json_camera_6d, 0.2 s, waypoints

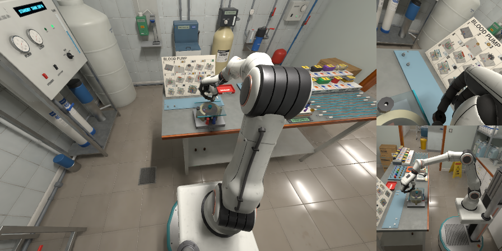R 126 -184 859, 0 63 78, -65 -60 47, 8, tips 25 46 153, 26 86 156, 9 64 89, -14 60 80, -31 59 73. Base. Camera 671, 0 -64 -77
{"arm": {"position": [0.126, -0.184, 0.859], "rotation": [-0.761, 0.504, -0.409, -0.649, -0.595, 0.473], "gripper": 0.008, "thumb": [0.025, 0.046, 0.153], "index": [0.026, 0.086, 0.156], "middle": [0.009, 0.064, 0.089], "ring": [-0.014, 0.060, 0.080], "little": [-0.031, 0.059, 0.073]}, "base": [0.000, 0.000, 0.000]}

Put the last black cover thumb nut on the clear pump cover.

{"arm": {"position": [0.167, -0.172, 0.831], "rotation": [-0.755, 0.506, -0.417, -0.656, -0.578, 0.485], "gripper": 0.000, "thumb": [0.025, 0.059, 0.148], "index": [0.028, 0.072, 0.149], "middle": [0.009, 0.064, 0.089], "ring": [-0.015, 0.061, 0.080], "little": [-0.030, 0.058, 0.073]}, "base": [0.000, 0.000, 0.000]}
